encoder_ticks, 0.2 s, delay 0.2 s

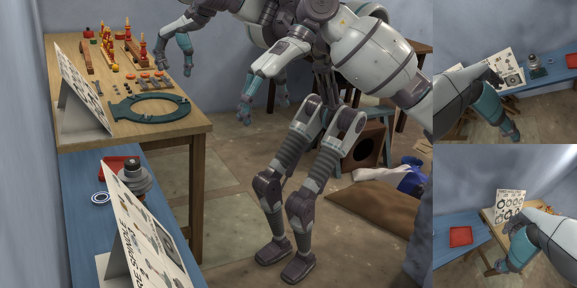R joints 149 26 -104 112 -82 115 -26, 627 -75 333, 0 -1 -100, 25 -97 1, 70, tips 21 13 153, 34 103 155, 9 103 154. L joints 90 61 -31 128 66 -102 48, 628 297 334, 0 1 -100, -100 0 0, 119, tips 22 14 152, 30 -130 154, 6 -130 154. Torso joints 401. Base. Camera 1280 865 703, -58 -66 -48, -76 65 4
3744,2347,868,3320,1120,3356,1748,70,21,13,153,34,103,155,9,103,154,3073,2744,1694,3500,2796,886,2597,119,22,14,152,30,-130,154,6,-130,154,401,0,0,2048

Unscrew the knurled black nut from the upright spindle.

3744,2345,868,3319,1120,3356,1747,70,21,12,153,34,104,155,9,103,154,3071,2745,1695,3499,2796,888,2596,119,22,14,152,30,-130,154,6,-130,154,401,24,45,2022
